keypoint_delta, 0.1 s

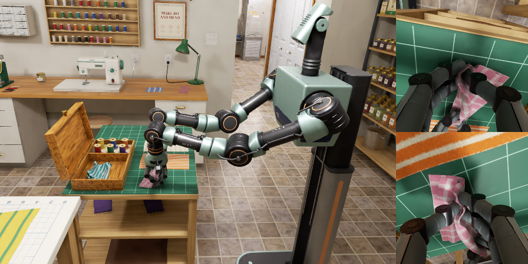R -153 695 1186, 2 98 -21, 97 -7 -23, 0, tips 0 -10 146, 12 3 148, -12 3 148. L -145 695 1088, -1 99 12, -98 1 -18, 0, tips 0 7 146, 12 -4 148, -12 -4 146. Base. Camera 1582, 1 40 92, 100 -3 0

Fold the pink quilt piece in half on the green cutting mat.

R499498500500500502500500502t500516492i500487493m500488494 L499498500t500485492i500514493m500510495 B500500500
